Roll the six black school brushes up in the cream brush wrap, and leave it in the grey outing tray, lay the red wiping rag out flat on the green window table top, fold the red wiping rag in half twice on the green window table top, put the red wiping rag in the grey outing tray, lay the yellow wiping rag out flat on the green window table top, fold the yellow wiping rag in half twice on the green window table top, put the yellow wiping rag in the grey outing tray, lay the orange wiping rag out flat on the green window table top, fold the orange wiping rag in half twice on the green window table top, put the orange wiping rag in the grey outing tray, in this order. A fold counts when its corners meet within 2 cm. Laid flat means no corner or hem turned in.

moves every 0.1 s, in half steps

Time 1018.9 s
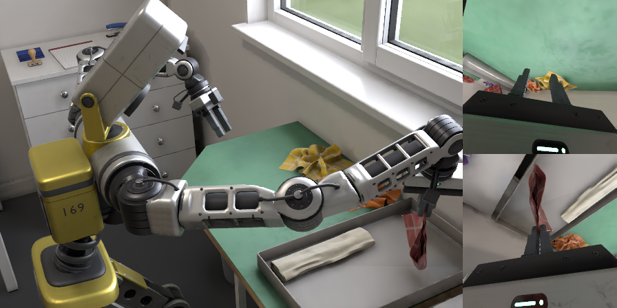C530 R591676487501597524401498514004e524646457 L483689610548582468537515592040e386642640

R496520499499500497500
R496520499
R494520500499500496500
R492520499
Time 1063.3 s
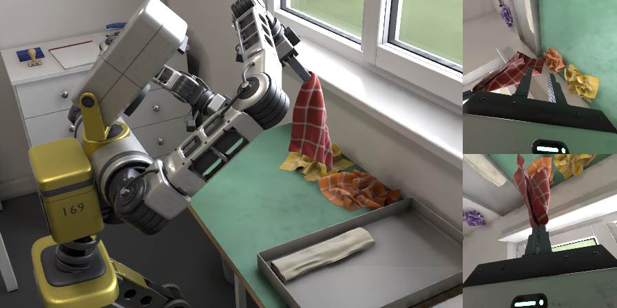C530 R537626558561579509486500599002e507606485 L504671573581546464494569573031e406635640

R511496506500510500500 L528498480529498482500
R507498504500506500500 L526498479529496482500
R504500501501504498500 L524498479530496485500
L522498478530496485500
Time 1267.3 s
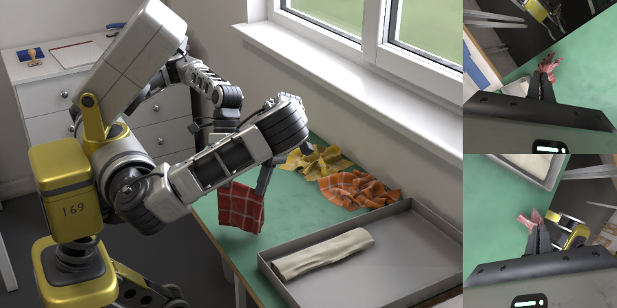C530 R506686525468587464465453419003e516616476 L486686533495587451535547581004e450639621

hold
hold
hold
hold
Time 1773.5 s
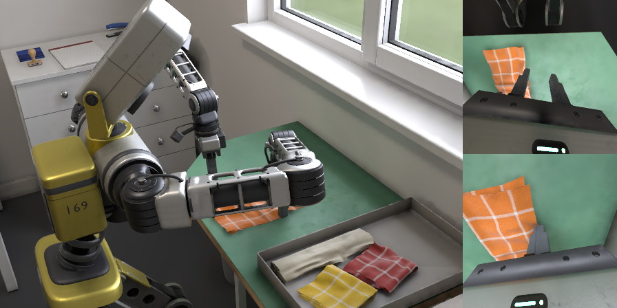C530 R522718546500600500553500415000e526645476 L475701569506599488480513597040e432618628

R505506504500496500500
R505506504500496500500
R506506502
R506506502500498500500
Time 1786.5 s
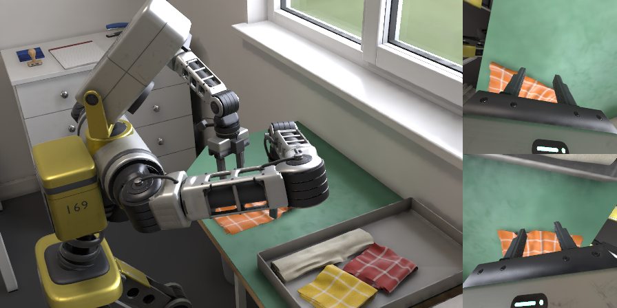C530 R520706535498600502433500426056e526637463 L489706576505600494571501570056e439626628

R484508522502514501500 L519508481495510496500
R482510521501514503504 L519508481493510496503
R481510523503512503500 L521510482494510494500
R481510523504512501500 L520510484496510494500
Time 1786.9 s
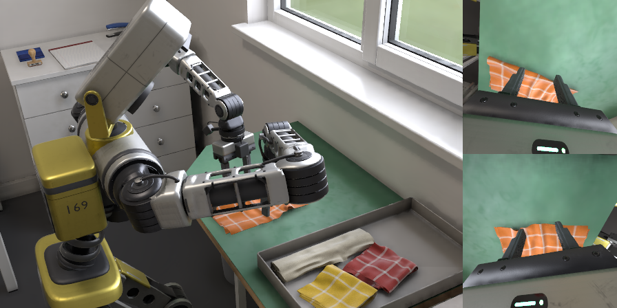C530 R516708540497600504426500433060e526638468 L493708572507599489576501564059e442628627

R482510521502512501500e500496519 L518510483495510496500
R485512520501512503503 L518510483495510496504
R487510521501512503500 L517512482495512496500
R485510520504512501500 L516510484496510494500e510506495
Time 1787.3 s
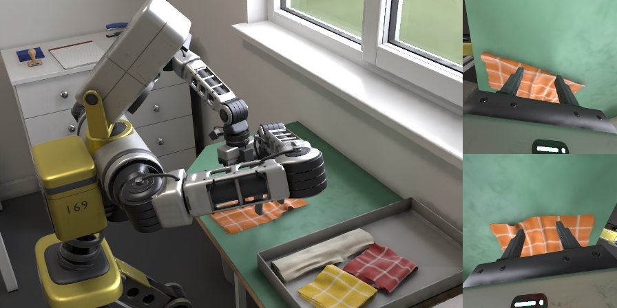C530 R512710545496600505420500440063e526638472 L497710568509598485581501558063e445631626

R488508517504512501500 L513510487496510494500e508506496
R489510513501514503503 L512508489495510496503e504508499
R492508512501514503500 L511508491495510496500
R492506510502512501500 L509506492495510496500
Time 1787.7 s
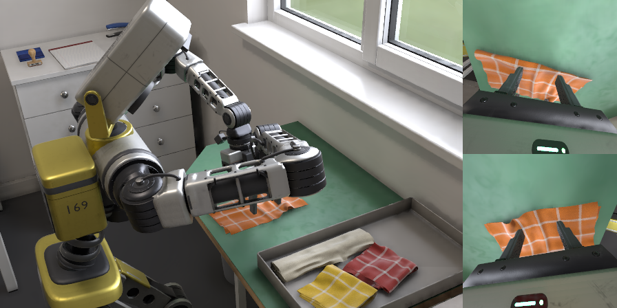C530 R510712548495600507415500448066e526639475 L500712566511598481585500552066e447633625

R496504507 L504504495497506497500
hold
hold
hold
R502508501 L500510500
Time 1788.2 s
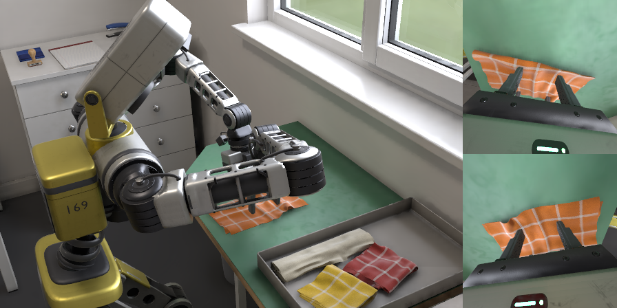C530 R509713549496600508413500450066e526639476 L500713565512597479587500550066e447634626

R502518501 L502518501
R501524503 L502522501
R500520500 L500520500
R498518499 L500518500
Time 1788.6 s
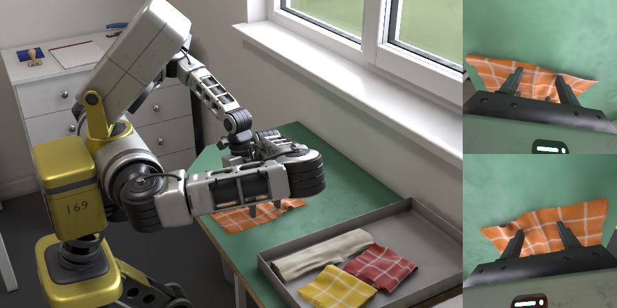C530 R510717549496600508413500450066e526641477 L500717565512597479587500550066e448636625

R500514500 L500514500
hold
R500508500
R500508500500500500494 L500508500500500500494
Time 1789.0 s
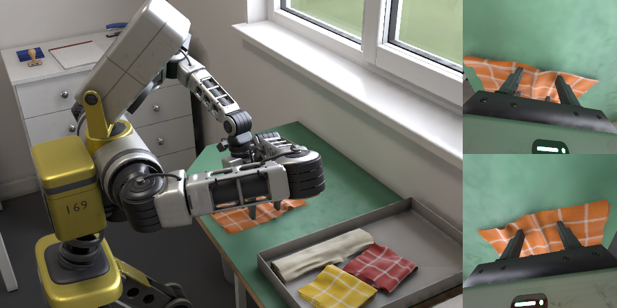C530 R510718549496600508413500450066e526642477 L500717565512597479587500550066e448637625

hold
hold
hold
R500508500500500500495 L499508502500500500495
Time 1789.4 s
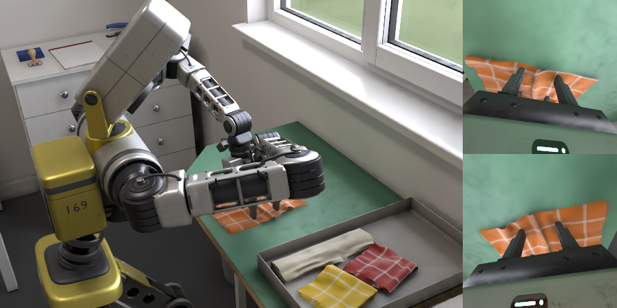C530 R510718549496600508413500450060e526642477 L500717565512597479587500550060e448637625

hold
hold
hold
R500508500500500500495 L499508502499500502495
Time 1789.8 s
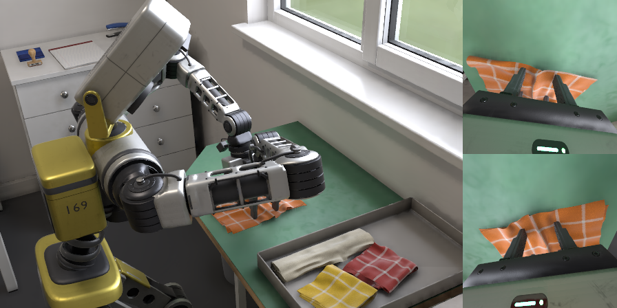C530 R510718549496600508413500451051e526642477 L500717565512597479587500549051e448637626

hold
hold
L499508502502500501500
R500508500499500502494 L499508502502500501495
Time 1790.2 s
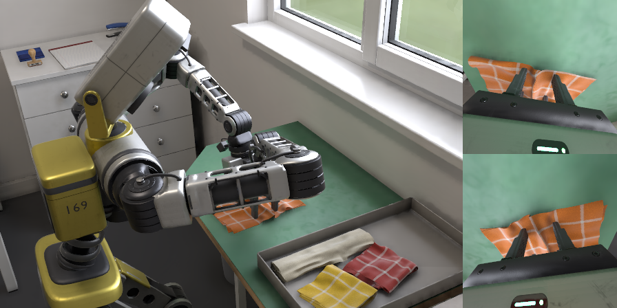C530 R510718549496600508413500451046e526642477 L500717565512597479587500549046e448637626

hold
hold
hold
R501508498500500500496 L499508502500500500494
hold
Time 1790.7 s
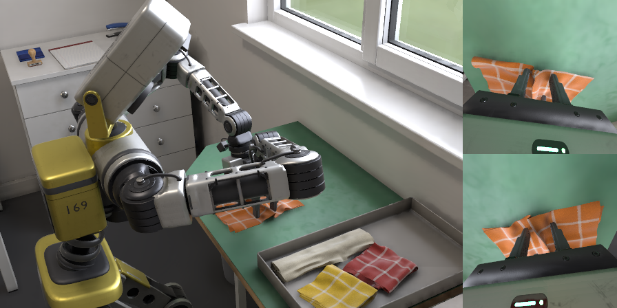C530 R510718549496600508413500451042e526642477 L500717565512597479587500549041e448637626

hold
hold
R501508498500500500494 L499508502499500502495
hold
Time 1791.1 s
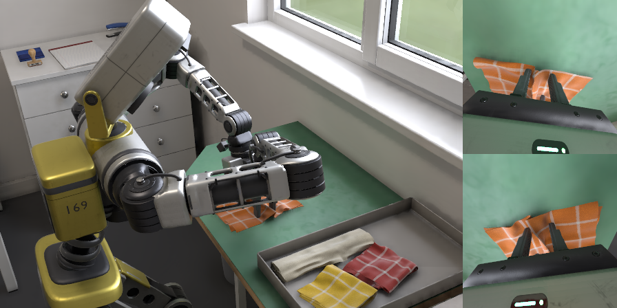C530 R510718549496600509413501451036e526642477 L500717565512597478587500549036e448637626

hold
hold
R500508500499500502495 L498508499502500501495
hold
hold
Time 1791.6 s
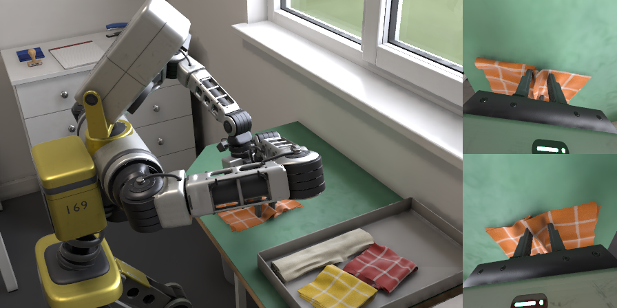C530 R510718549495600508413500451031e526642477 L500717565513597479587499549031e448637625

hold
R501508498500500500495 L499508502499500502495
hold
hold
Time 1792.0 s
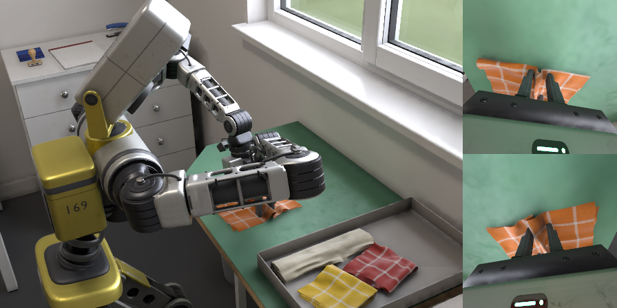C530 R510718549496600509413501451027e526642477 L500717565512597479587500549026e448637625

hold
R501508498500498500495 L499508502500498500495
hold
hold
hold
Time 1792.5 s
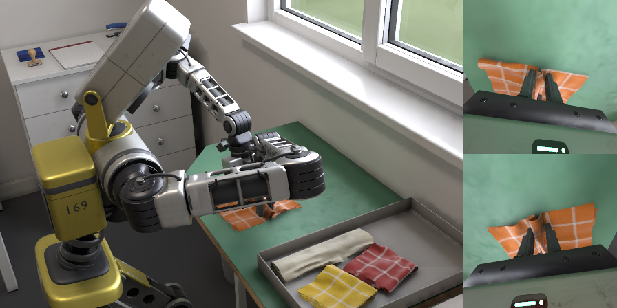C530 R510718549496600509413501450022e526642477 L500717565513597479587499550022e448637626

R500508500499500502495 L498508499501500503495
hold
hold
hold
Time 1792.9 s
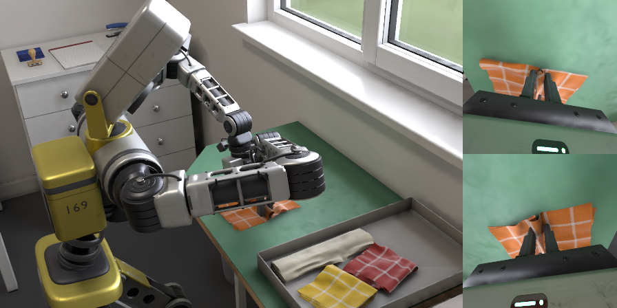C530 R510718549495600509413500450017e526642477 L500717565512597479587500550018e448637625

R501508498498500499494 L499508502500500500494
hold
L497508501
L497508501499500502500
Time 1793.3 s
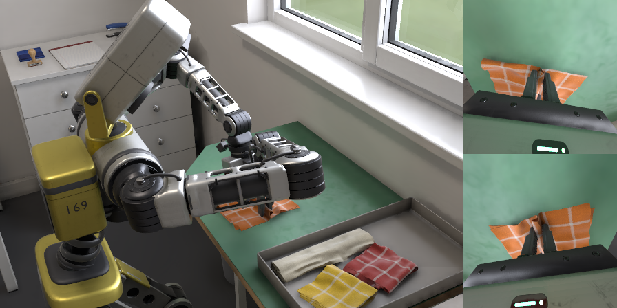C530 R510718549496600508413501450012e526642477 L500717565513597479587499550014e448637625

R499508497500500500494 L497508501499500502493
R499508497500500500494 L497508501499500502493
R501508498499500502495
R501508498499500502495
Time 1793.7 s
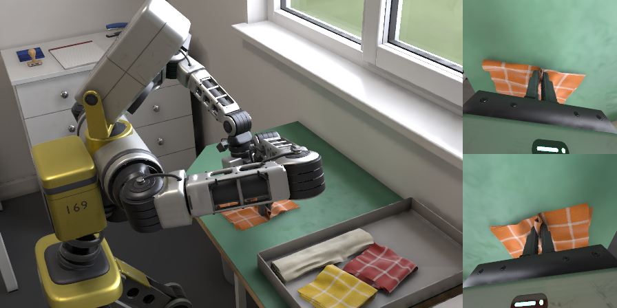C530 R510718549495600509413500450008e526642477 L500717565513597479587500550007e448637626

hold
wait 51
R501500498 L499500502
R501492498 L499492502
R501484498 L499484502
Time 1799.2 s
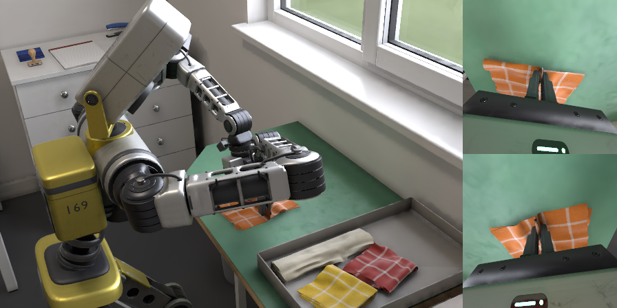C530 R510717549495600509413500450007e526642476 L500717565512597479587500550006e448637626

R500476500 L498478499
R500472500 L500472500e497480497
R500470500 L500470500
R500464500 L498466499
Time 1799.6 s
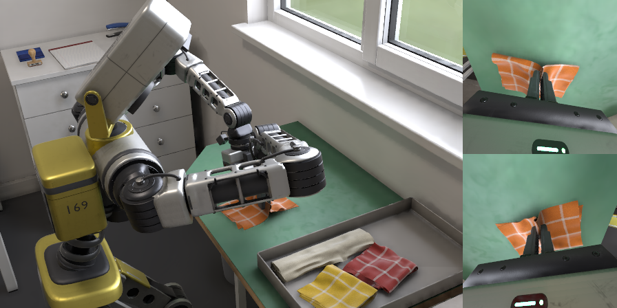C530 R509711549495600509413500450007e526639475 L500711565512597479587500550005e447633626

R500462500 L498462499
R501460498 L498460499
R499460497 L499460497
R499460497 L499460497
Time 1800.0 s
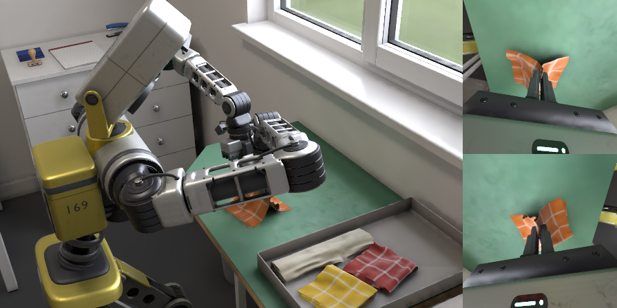C530 R509703549495600509413500450007e525635474 L500703565512597479587500550005e445630626

R499462497498498499500 L498460499500498500500
R499462497 L497462497e493476496
R496462494499498502500 L496462494499498502500
R495462490499496504500 L493462489499498504500
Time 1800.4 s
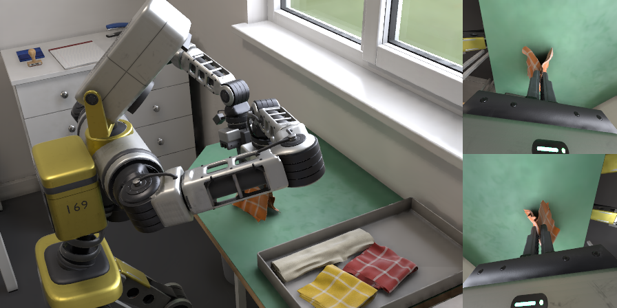C530 R509694548495600508414500449007e524631473 L499694564512597479586501551005e443625626

R492464487496496505500 L492464487498496506500
R490470486496496505500 L489472483498494506500
R490478486496496505500 L489480483496494505500
R495490490 L491488489
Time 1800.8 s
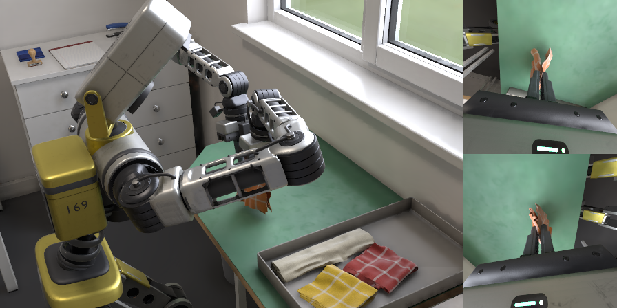C530 R507688545491599506415496447007e524629471 L497688561509597477584505554005e443623625

R499498497499498502500
R500500500
hold
hold
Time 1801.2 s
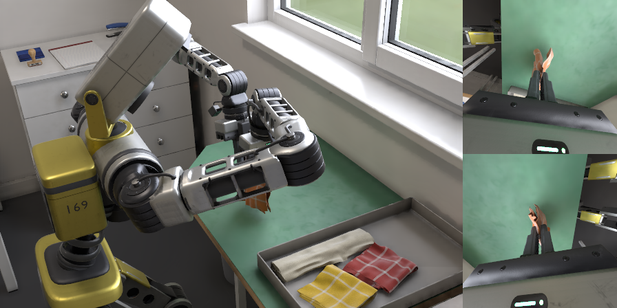C530 R507687545490599505416495446007e524629471 L497687560509597477584505554005e442623625

hold
hold
hold
hold
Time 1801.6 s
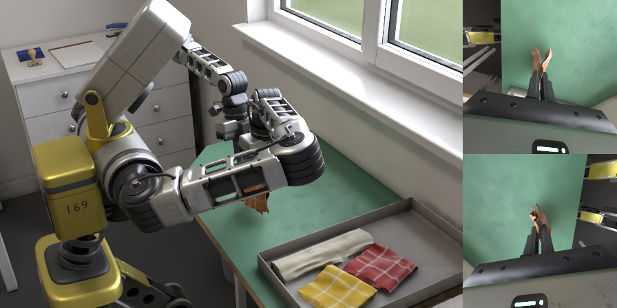C530 R507687545490599505416495446007e524629471 L497687560509597477584505554005e443623625

hold
hold
hold
hold
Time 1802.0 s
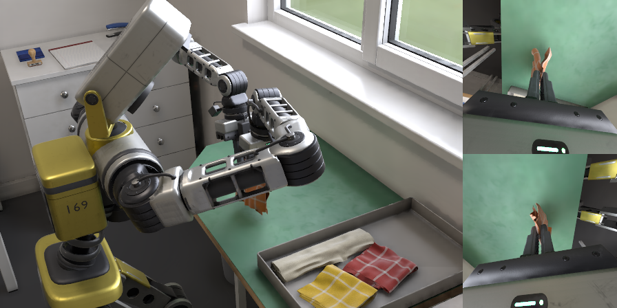C530 R507687545491599505416495446007e524629471 L497687560509597477584505554005e442623625

hold
hold
hold
R494498492499498504500 L492498491499498504500
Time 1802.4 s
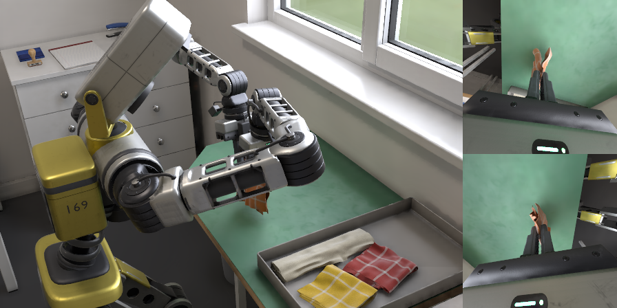C530 R507688545491599505416495446007e524629471 L497687560509597477584505554005e442623625

R489496482496496505500 L487496481496496507500
R485494476495494509500 L482494473495494509500
R482494473492494510500 L479494469495494509500
R481496470492492510500 L477494467492494510500e505492491
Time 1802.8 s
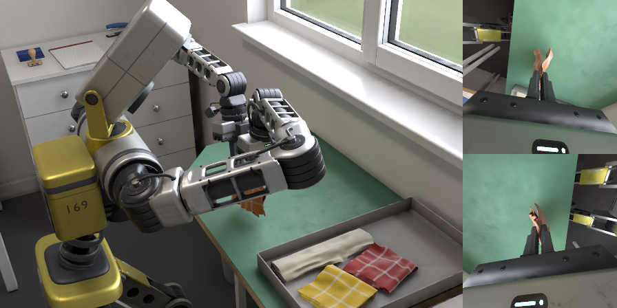C530 R504686540485599501418488443007e524629468 L493686555505596474581512557005e444622623

R479498468492492512500e498498487 L476496466492492512500
R477498467492492512500 L474498466492492512500
R477496467490494511500 L474498464490494511500
R478496465490494511500 L474498464489494513500
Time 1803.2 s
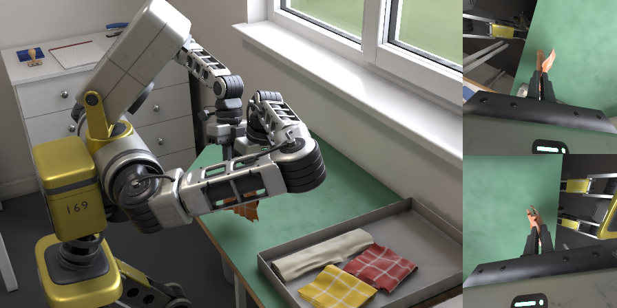C530 R499686533477597494423478440007e524629465 L488686548498595468577522560005e445622622

R477498467489494513500 L472498463489494513500
R477500467489494513500 L474498464490494511500
R477500469490494511500 L476500466490494511500
R477500469490496511500 L475500468492496512500
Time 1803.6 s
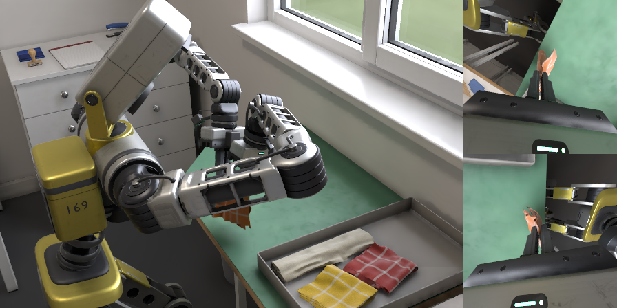C530 R495686526469594486428467439007e524631463 L483685540492591460572533561005e447623621

R477500469490496511500 L473500468490496511500e508502494
R475502468489496513500 L472502465490496511500
R472504465489496513500 L470502464489496513500
R472504465489496513500 L470504464487498514500
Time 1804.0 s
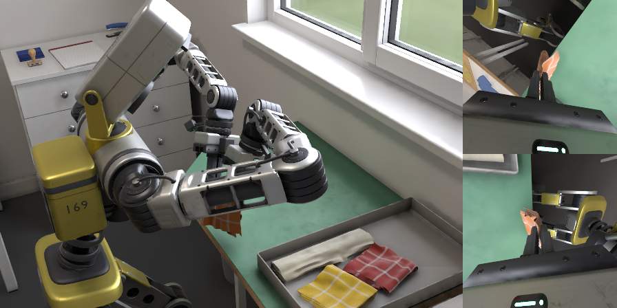C530 R489686519461589478433456440007e524632461 L477686533485587454567544561005e450625620

R472504465487496513500 L470504464487498513500
R471504467487498513500 L470504464487496513500
R471506467489498513500 L470506464489496513500
R473506468490498511500 L473506468490498511500e510512495
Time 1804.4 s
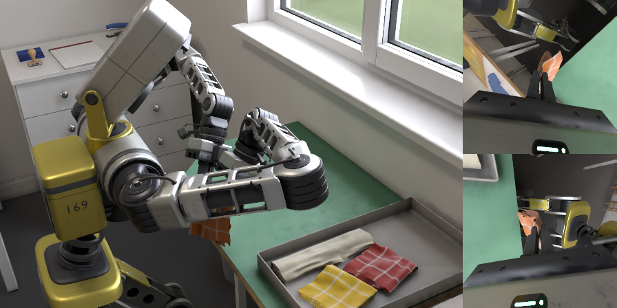C530 R483687512454583470439445443006e525634458 L470687525478581446560555558005e452629619

R476508471490496511500 L476508473490498509500e511514493
R481508476490498509500 L479508476490498509500e510516497
R483508482493498508500 L482508479491498508500
R487508487494498504500 L486510485494498504500
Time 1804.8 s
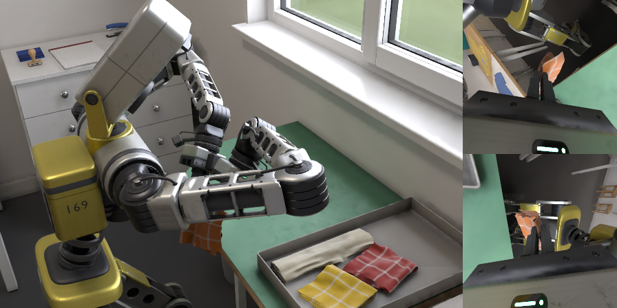C530 R479689506449578463444437445006e525637457 L466688520473575440556563554005e454632618

R492510491497500503500 L492510491497498503500
R497514497 L497512497
R499518497 L498518499
R500524500 L500524500
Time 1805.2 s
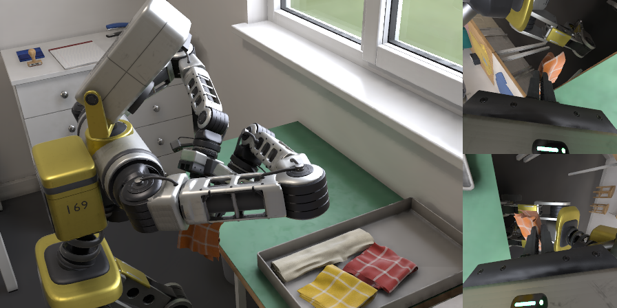C530 R477692505448576462445436446006e525638457 L465691519473574439554564554005e455634618

R500528500 L500528500
R500532500 L500532500
R500532500 L499532502
R502520501 L500520500
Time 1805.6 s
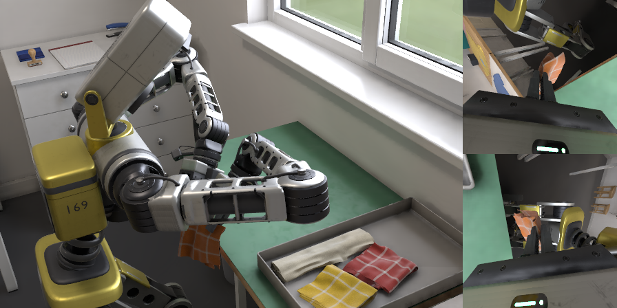C530 R477698505448576462445436446006e526642458 L464698519473574439554564554005e456637618

hold
R500500500
hold
hold
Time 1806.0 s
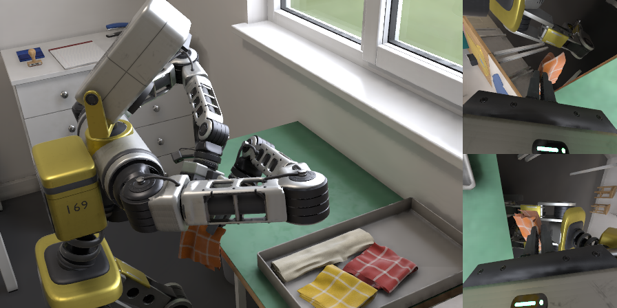C530 R478699505448576462445436446006e526642458 L465699518473574439554564554005e457638618

R500500500
hold
hold
hold
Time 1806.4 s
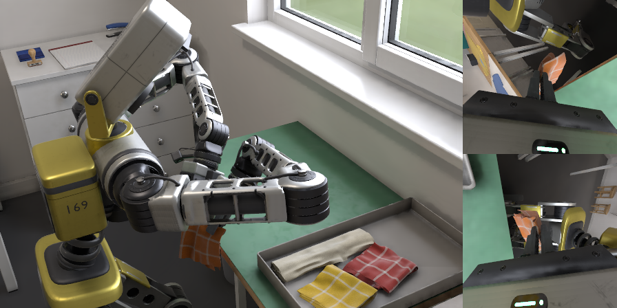C530 R478699505448576462445436446006e526642458 L465699518473574439554564554005e457638618

hold
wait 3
R506504506 L506506506
R511510512 L513510513e496504505
R514512513 L516512516
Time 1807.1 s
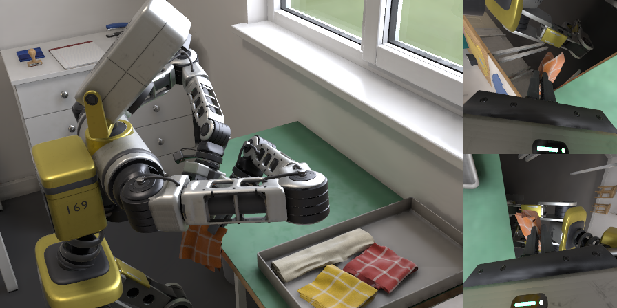C530 R479700506448576462445436446006e526643459 L466700520473574439554564554005e456639618

R516510514 L516510516
R518510517 L516510516
R518510517 L518508517
R518508517 L518508517
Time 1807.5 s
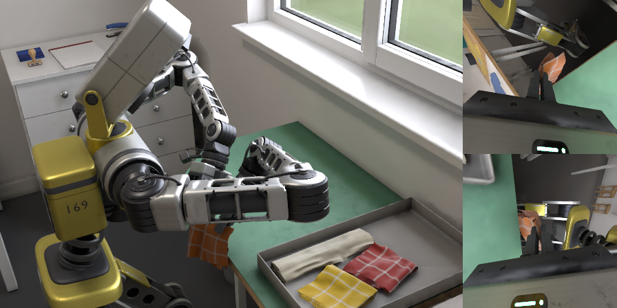C530 R482702510448576462445436446006e526644462 L469702523473574439554564554005e455641620

R519508519501500498500 L519508519
R520508522 L521508520503500499500
R522508522503498499500 L520508522
R523508520503500497500 L522508522503500499500
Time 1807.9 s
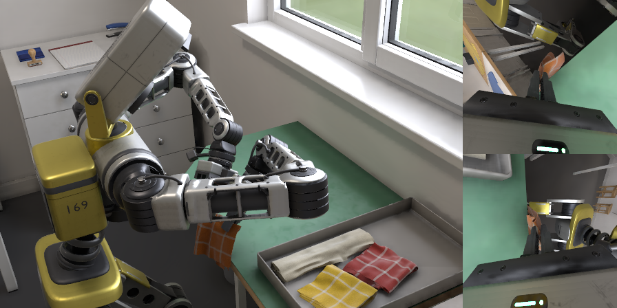C530 R486704514448577462445436446006e527645466 L473703527473575439555563555005e454643621

R522508522 L522508522501500496500e497502501
R522506522501500498500 L525506521503500497500e497498503
R522506522503500499500 L524506523e497500503
R524508523503500497500 L522506522503500499500e497502503
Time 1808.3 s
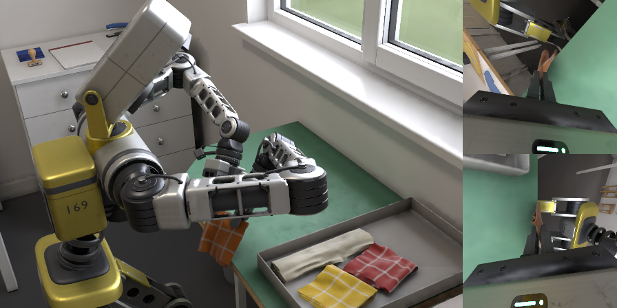C530 R491705519449578464444438445006e527645469 L478705532474576441556562555005e453643622

R524508523503500497500 L522508522503500497500e497502503
R524506523503500497500 L524508523e497500503
R524506523503500497500 L524506523503500497500e500502500
R524506523 L524506523e496506505
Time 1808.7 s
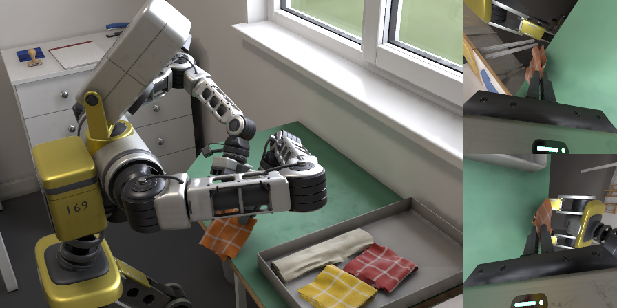C530 R496707524451580465443440444006e527646473 L483706537476578442557560556005e453644623

R522508522501500496500 L524508523503500497500e500502500
R522508522503500497500 L522508522
R523508520503500497500 L523506520503500497500
R521508520503500497500 L523508520
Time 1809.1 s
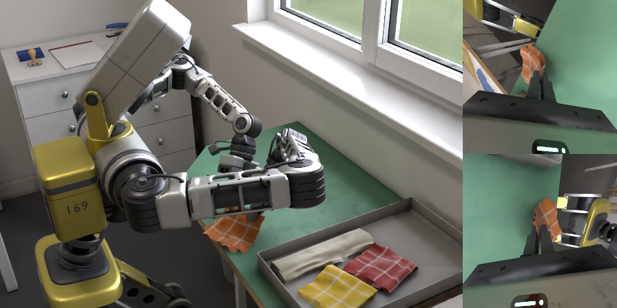C530 R501708528452581467442442443006e526647477 L488708542477579444558558558005e453644623

R521510520503500497500 L521510520503500497500
R521510520503500497500 L521512520503500497500
R521512520503500497500 L521512520503500497500
R519512519503500497500 L519512519503500497500
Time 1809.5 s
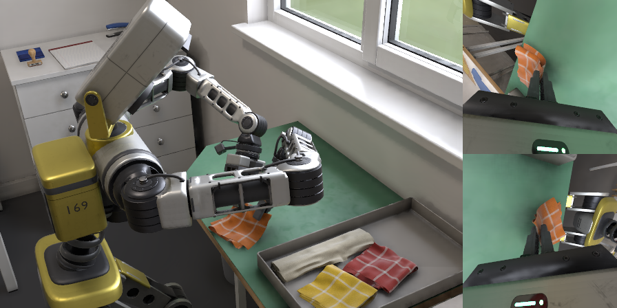C530 R506710533454583468441445442006e526648480 L493710546479581445559555559005e453646623

R519512519503500497500 L517512518
R518512517 L517512518503500497500
R516512516501500496500 L518512517
R514510513 L514510513
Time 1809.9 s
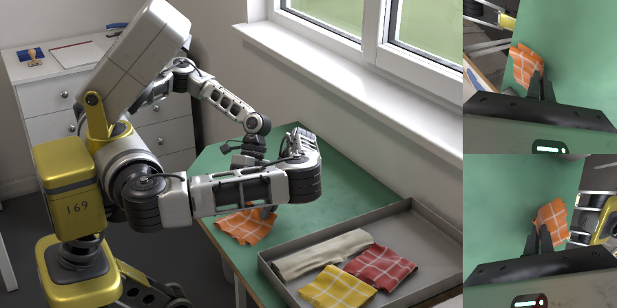C530 R509713536456584470440447441006e525649484 L496713550480582447560553560005e453647623

R514508513503500499500 L513508513501500498500e503496497
R513508513503500499500 L511508512e503494497
R511508512 L511508510503500499500e503500497
R509508510501500498500 L509508510
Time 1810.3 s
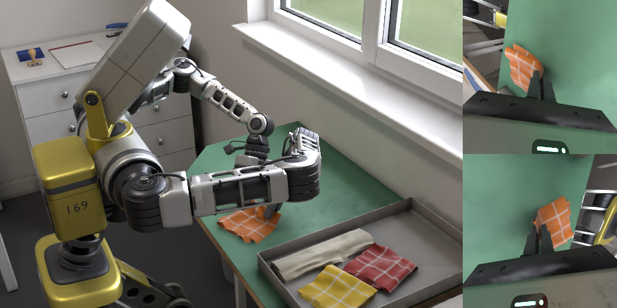C530 R512715539457585471439448440007e525650486 L499715553481583447561552560005e454647622

R510508508 L509506510
L506504506501500498500
hold
R500500500
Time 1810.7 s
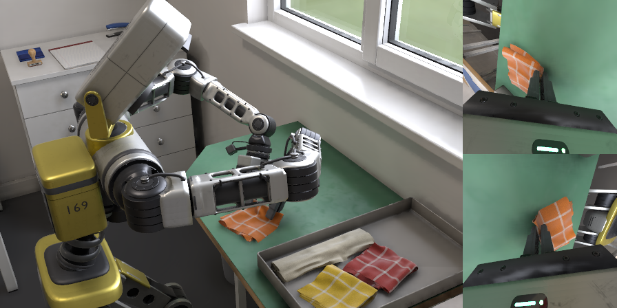C530 R513716540457585471439449440007e524651487 L500715554482583448561551560005e454648622

hold
R500500500500500500511 L500500500500500500513
R497498497 L497498497
R494494494500500500515 L494494494500500500516
